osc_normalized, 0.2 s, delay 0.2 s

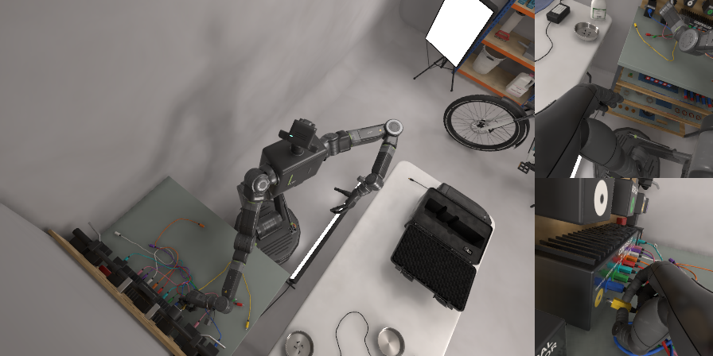R 276 -757 35, -12 -60 -79, -87 -32 37, 1, tips 18 35 106, 18 58 108, 7 45 61, -9 44 55, -22 42 50. L 236 134 258, -63 -41 -66, -71 65 27, 96, tips 15 12 123, 21 -106 124, 4 -106 125, -13 -107 122, -28 -104 102. Base. Camera 539 -696 1720, -35 35 -87, 53 84 13

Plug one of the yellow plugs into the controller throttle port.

[0.011, -0.038, 0.000, 0.036, 0.023, -0.014, 1.00, 0.000, 0.000, 0.000, 0.000, 0.000, 0.000, 0.000, 0.000, 0.000, 0.000, 0.000, 0.000, 0.000, 0.000, 0.000, 0.000, 0.000, 0.000, 0.000, 0.000, 0.000, -1.00, 0.000, 0.000, 0.000, 0.000, 0.000, 0.000, 0.000, 0.000, 0.000, 0.000, 0.000, 0.000, 0.000, 0.000, 0.000, 0.000, 0.000, 0.000]
